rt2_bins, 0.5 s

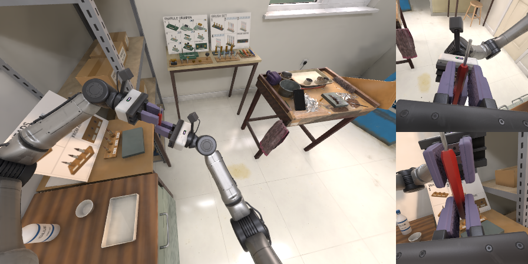R 480 213 1066, 3 95 30, 100 -3 0, 13. L 479 210 1124, -3 -96 -29, -100 3 0, 22. Base. Camera 231 17 1434, 57 13 -81, 23 -97 0

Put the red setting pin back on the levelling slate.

0 128 128 128 128 128 128 180 128 128 128 128 128 128 255 128 128 128
